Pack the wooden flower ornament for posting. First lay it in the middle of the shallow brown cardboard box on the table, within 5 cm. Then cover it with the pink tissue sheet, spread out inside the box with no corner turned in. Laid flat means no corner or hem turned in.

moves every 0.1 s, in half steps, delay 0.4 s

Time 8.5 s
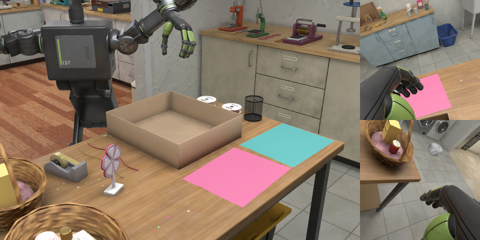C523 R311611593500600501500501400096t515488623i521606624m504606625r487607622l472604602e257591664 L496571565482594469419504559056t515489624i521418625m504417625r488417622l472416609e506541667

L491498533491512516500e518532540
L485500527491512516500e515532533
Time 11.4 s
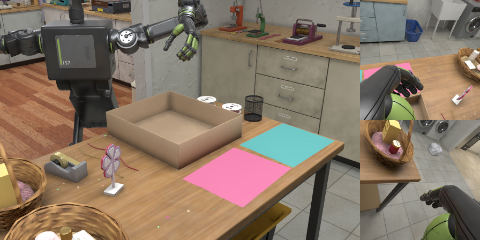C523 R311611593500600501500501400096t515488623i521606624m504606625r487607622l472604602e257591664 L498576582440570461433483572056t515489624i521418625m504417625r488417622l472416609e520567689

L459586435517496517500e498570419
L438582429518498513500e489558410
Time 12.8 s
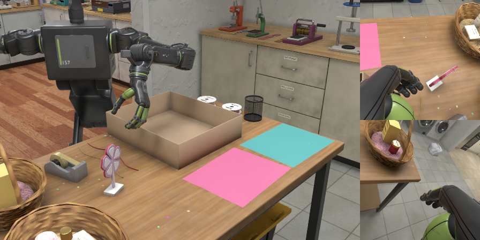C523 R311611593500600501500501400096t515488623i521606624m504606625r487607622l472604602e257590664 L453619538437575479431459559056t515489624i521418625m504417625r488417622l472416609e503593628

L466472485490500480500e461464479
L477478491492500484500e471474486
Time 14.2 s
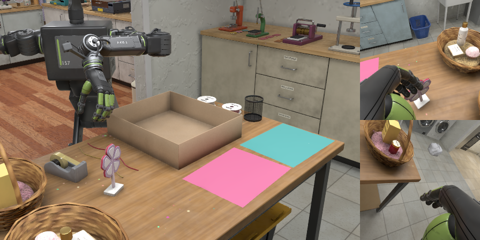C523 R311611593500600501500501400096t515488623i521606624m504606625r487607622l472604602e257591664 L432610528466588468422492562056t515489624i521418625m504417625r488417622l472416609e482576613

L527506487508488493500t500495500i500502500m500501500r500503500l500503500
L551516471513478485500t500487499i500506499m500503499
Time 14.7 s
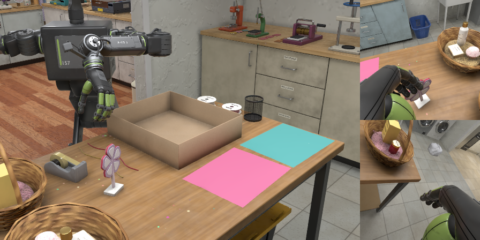C523 R311611593500600501500501400096t515488623i521606624m504606625r487607622l472604602e257591664 L432610528466588468422492562056t515489624i521418625m504417625r488417622l472416609e483576613

L537532473509480487500t500502500i500503500m500505500r500505500l500504500
L521544478504488491500t499500500m500501500
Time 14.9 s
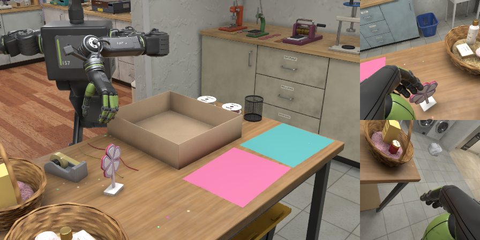C523 R311611593500600501500501400096t515488623i521606624m504606625r487607622l472604602e257591664 L438612525473592470417493555050t515484624i521420625m504418625r488419622l472418609e479576611

L506552485t500491499i500505500m500501500r500506500l500506500
L498554489t500499500i500501500m500501500
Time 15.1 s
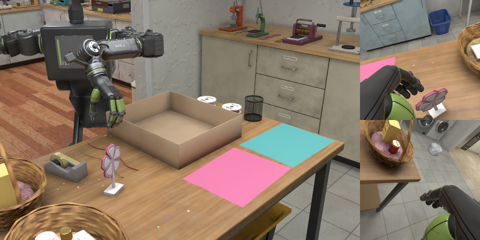C523 R311611593500600501500501400096t515488623i521606624m504606625r487607622l472604602e257591664 L443614522479594473413495549044t515480624i521422625m504420625r488420622l472418609e474576609

L497548490t501493499i500505499m500504499r500505500l500505500e484518495
L497546490499500502500t500500501i500504500m500504500
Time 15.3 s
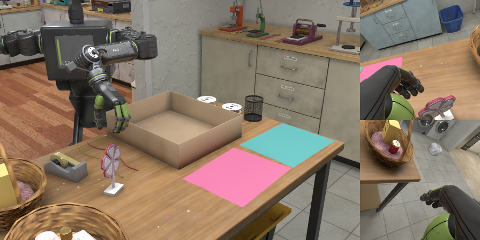C523 R311611593500600501500501400096t515488623i521606624m504606625r487607622l472604602e257591664 L449618517488596476408498540043t515481624i521423625m504423625r488422622l472419609e468578606

L496540492m500505500
L498524496m500504501
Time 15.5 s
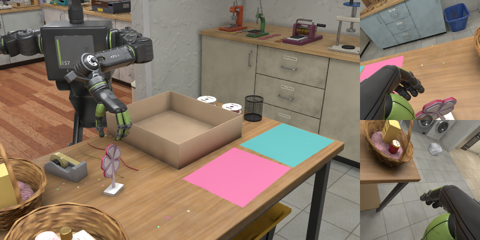C523 R311611593500600501500501400096t515488623i521606624m504606625r487607622l472604602e257591664 L449624515490597477407500538038t515478624i521426625m504423625r488425622l472423609e465581605

Lt500495499i500502500m500501500
Lt501484496i500508498m500503499
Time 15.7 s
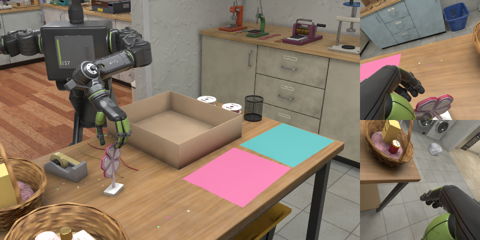C523 R311611593500600501500501400096t515488623i521606624m504606625r487607622l472604602e257591664 L449630514490597476408500538036t515477624i521427625m504425625r488428622l472426609e464583605

L502498504t500496500i500504500m500505500r500505500l501505500
Lt499500501m500504500
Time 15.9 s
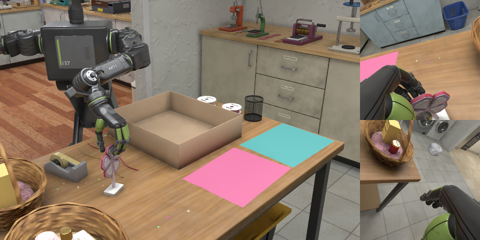C523 R311611593500600501500501400096t515488623i521606624m504606625r487607622l472604602e257591664 L448635513490597476407499538031t515475624i521430625m504427625r488430622l472427609e462585604

Lt499503502i500501501m500504500r500505500l500505500
Li500503501m500505500r500505500l500505500
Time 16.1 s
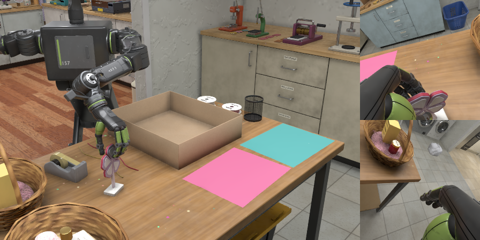C523 R311611593500600501500501400096t515488623i521606624m504606625r487607622l472604602e257591664 L448636512490597476408500538029t515475624i521431625m504430625r488430622l472428609e461586604

Lt500497500i500504500r500505500l500505500
Lt500497500i500505500m500504500r500505500l500505500
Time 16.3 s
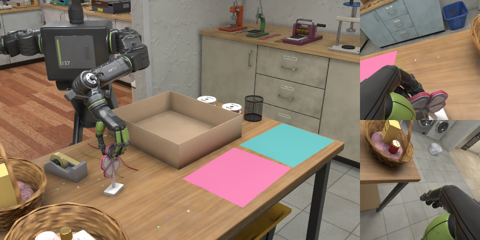C523 R311611593500600501500501400096t515488623i521606624m504606625r487607622l472604602e257591664 L448636512490597476407500538016t516465622i521436624m504431625r488431622l472428609e461586604

Lt500497500i500506500m500505500r500505500l500505500
Lt500497500m500505500r500505500l500505500
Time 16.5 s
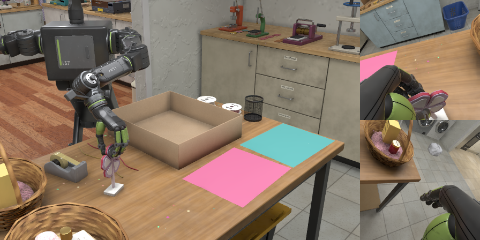C523 R311611593500600501500501400096t515488623i521606624m504606625r487607622l472604602e257591664 L448636513490597476407500538020t515469624i521435625m504434625r488434622l473432609e461586604

Lt500497500i500505500m500505500r500505500l500505500
Lt500496500i500506500m500505500r500505500l500505500
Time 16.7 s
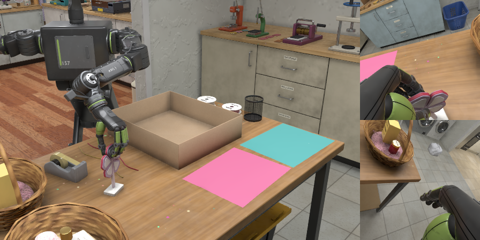C523 R311611593500600501500501400096t515488623i521606624m504606625r487607622l472604602e257591664 L448636513490597476407500538016t515468624i521438626m504437625r488437622l472435609e461586604

Lt500496500i500506500m500505500r500505500l500505500
Lt500501500i500501499m500505500r500505500l500504500
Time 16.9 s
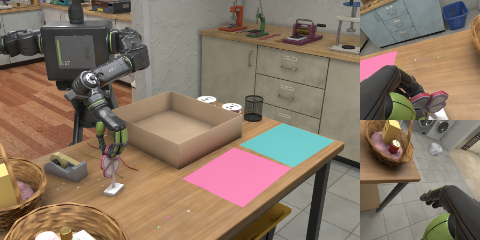C523 R311611593500600501500501400096t515488623i521606624m504606625r487607622l472604602e257591664 L448636513490597476407500538011t515466624i521441625m504439625r488440622l472438609e461586604

Lt500495498i500505498m500501499r500506500l500505500
Lt501483494i499510496m500502498
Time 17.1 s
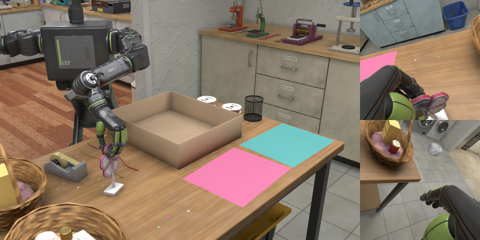C523 R311611593500600501500501400096t515488623i521606624m504606625r487607622l472604602e257591664 L448636513490597476407500538006t515465624i521444626m504443625r488443622l472441609e461586604

Lt503473488i499514494m500503497
Lt503471487i499516493m500506497r501505498
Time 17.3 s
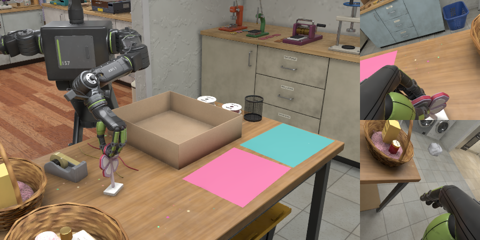C523 R311611593500600501500501400096t515488623i521606624m504606625r487607622l472604602e257591664 L448636513490597476407500538003t515464625i521446626m504445625r488446622l472444609e461586604

Li499517493r501506497l501501500
Lt502474488
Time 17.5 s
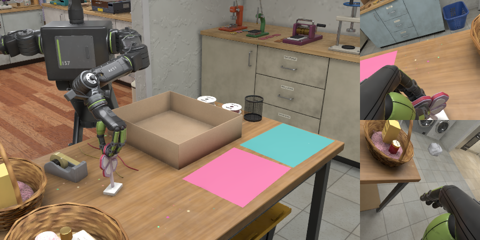C523 R311611593500600501500501400096t515488623i521606624m504606625r487607622l472604602e257591664 L448636513490597476407500538003t515465625i521446626m504447625r488449622l472447609e461586604

hold
Li499518492
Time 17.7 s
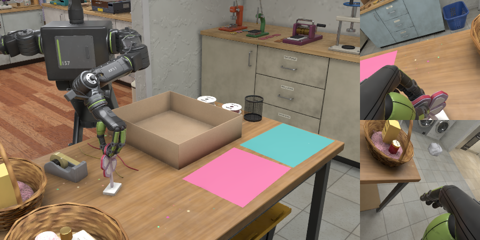C523 R311611593500600501500501400096t515488623i521606624m504606625r487607622l472604602e257591664 L448636513490597476407500538001t515463624i521446626m504447624r487450623l472449609e461586604

hold
L503494502
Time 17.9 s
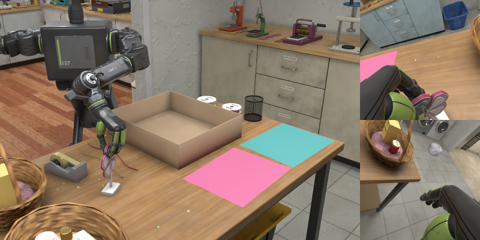C523 R311611593500600501500501400096t515488623i521606624m504606625r487607622l472604602e257591664 L448636513490597476407500538000t516462624i522446626m504448624r487450623l472450609e461586604

L502470504
L504442508
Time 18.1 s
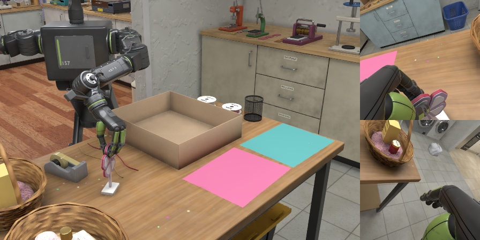C523 R311611593500600501500501400096t515488623i521606624m504606625r487607622l472604602e257591664 L448636512490597476408500538000t516462624i520446626m504448624r487451622l473450609e461586604

L512422521505508504500
L521414535510514507500
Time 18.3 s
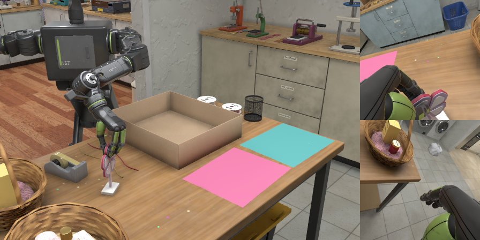C523 R311611593500600501500501400096t515488623i521606624m504606625r487607622l472604602e257591664 L448636512490597476408500538000t516462624i521446626m504448624r487451622l473450609e461586604

L527408545511516508500
L528410550512516507500e548452525
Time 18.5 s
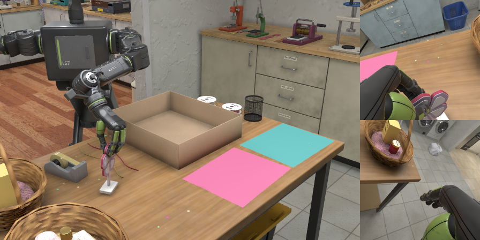C523 R311611593500600501500501400096t515488623i521606624m504606625r487607622l472604602e257591664 L448634513490597476407500538000t516462624i522446626m504448624r487451622l473450609e462585604

L528416553514518508500
L527424555513518509500
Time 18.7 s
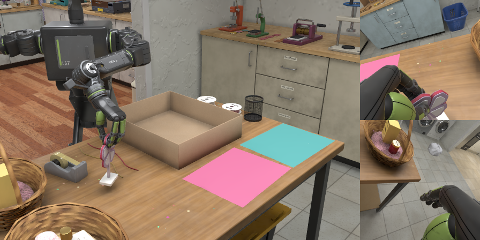C523 R311611593500600501500501400096t515488623i521606624m504606625r487607622l472604602e257591664 L449626514489597478408498540000t517462624i522446626m504448624r487451622l473450609e464581605

L529440558515520511500t500473488m501504498
L534454562517522510500
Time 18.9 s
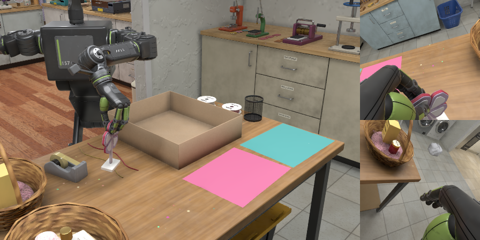C523 R311611593500600501500501400096t515488623i521606624m504606625r487607622l472604602e257591664 L451616519484597482411494545000t517462624i522446626m504448624r487451622l473450609e471577608

L538470567519524511500
L538482570518526513500
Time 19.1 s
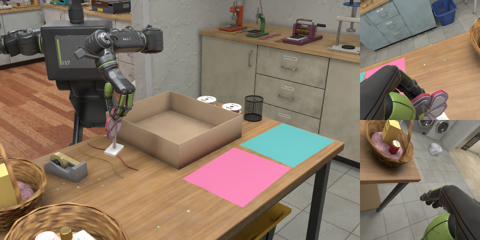C523 R311611593500600501500501400096t515488623i521606624m504606625r487607622l472604602e257590664 L454607525481597488414490551000t517462624i522446626m504448624r487451622l473450609e476572611

L539496576519528514500e556504541
L539504578521528513500
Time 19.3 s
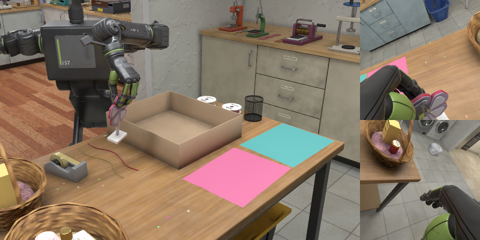C523 R311611593500600501500501400096t515488623i521606624m504606625r487607622l472604602e257591664 L457600531477597494419484556000t516462624i522446626m504448624r487451622l473450609e482569614

L539506578521528513500
L538506577521528513500
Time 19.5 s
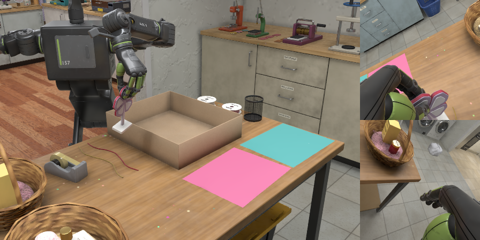C523 R311611593500600501500501400096t515488623i521606624m504606625r487607622l472604602e257591664 L460597538473596503425477562000t516462624i522446626m505448624r487451622l473450609e487569618

L538506577521528513500
L538506577522528514500
